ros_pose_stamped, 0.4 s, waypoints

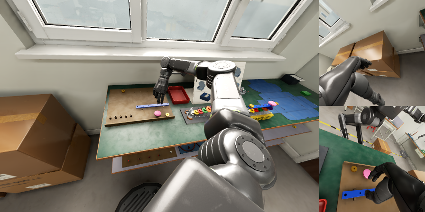R 428 -460 82, -1 2 -100, -45 89 2, 31, tips 15 24 124, 23 69 126, 6 69 125, -10 40 66, -21 39 60. L 452 241 248, 0 0 -100, -100 0 0, 96, tips 15 12 123, 21 -106 124, 4 -106 125, -13 -107 122, -28 -104 102. Base. Head -46 41. Camera 124 -61 558, 42 -54 -73, -71 -70 10
right_pose: {position: {x: 0.4276, y: -0.4605, z: 0.0820}, orientation: {x: 0.233, y: -0.972, z: -0.011, w: 0.004}}
right_gripper: {position: 0.0308}
right_thumb: {thumb_x: 0.0152, thumb_y: 0.0235, thumb_z: 0.1242}
right_index: {index_x: 0.0233, index_y: 0.0692, index_z: 0.1256}
right_middle: {middle_x: 0.0060, middle_y: 0.0695, middle_z: 0.1252}
right_ring: {ring_x: -0.0098, ring_y: 0.0402, ring_z: 0.0661}
right_little: {little_x: -0.0215, little_y: 0.0390, little_z: 0.0598}
left_pose: {position: {x: 0.4521, y: 0.2413, z: 0.2480}, orientation: {x: 0.707, y: -0.707, z: -0.001, w: 0.000}}
left_gripper: {position: 0.0960}
left_thumb: {thumb_x: 0.0150, thumb_y: 0.0120, thumb_z: 0.1231}
left_index: {index_x: 0.0211, index_y: -0.1057, index_z: 0.1242}
left_middle: {middle_x: 0.0040, middle_y: -0.1062, middle_z: 0.1253}
left_ring: {ring_x: -0.0126, ring_y: -0.1069, ring_z: 0.1215}
left_little: {little_x: -0.0281, little_y: -0.1044, little_z: 0.1022}
base: {forward: 0.0000, left: 0.0000, turn_left: 0.000}
head: {pan: -0.798, tilt: 0.721}

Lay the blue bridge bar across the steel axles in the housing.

right_pose: {position: {x: 0.4664, y: -0.4291, z: 0.0583}, orientation: {x: 0.431, y: -0.902, z: -0.002, w: 0.001}}
right_gripper: {position: 0.0305}
right_thumb: {thumb_x: 0.0150, thumb_y: 0.0236, thumb_z: 0.1244}
right_index: {index_x: 0.0233, index_y: 0.0694, index_z: 0.1257}
right_middle: {middle_x: 0.0060, middle_y: 0.0687, middle_z: 0.1247}
right_ring: {ring_x: -0.0099, ring_y: 0.0403, ring_z: 0.0667}
right_little: {little_x: -0.0213, little_y: 0.0391, little_z: 0.0598}
left_pose: {position: {x: 0.4518, y: 0.2416, z: 0.2475}, orientation: {x: 0.707, y: -0.707, z: 0.000, w: 0.000}}
